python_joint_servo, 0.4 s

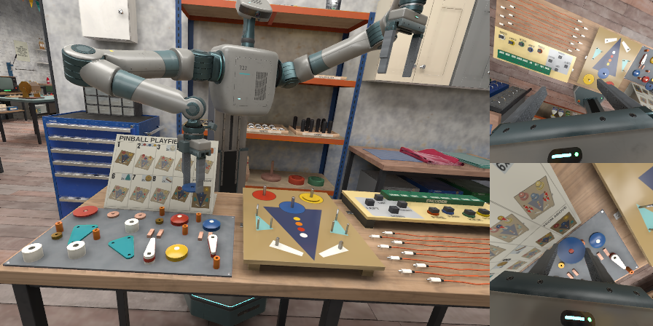R joints 75 72 -102 135 -112 76 -40, 389 -360 119, 0 -1 -100, 97 26 0, 67. L joints 120 35 -98 83 -66 103 -131, 632 229 533, 0 0 -100, 0 -100 0, 128. Torso joints 833. Base. Camera 1130 -598 452, -82 48 -30, 48 87 7
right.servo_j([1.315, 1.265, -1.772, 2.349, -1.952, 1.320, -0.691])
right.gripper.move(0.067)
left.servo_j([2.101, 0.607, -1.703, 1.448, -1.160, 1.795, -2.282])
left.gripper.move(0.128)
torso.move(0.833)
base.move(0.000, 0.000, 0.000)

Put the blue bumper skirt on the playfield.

right.servo_j([1.331, 0.923, -1.740, 2.277, -1.925, 1.398, -0.435])
right.gripper.move(0.057)
left.servo_j([2.102, 0.608, -1.702, 1.450, -1.159, 1.795, -2.281])
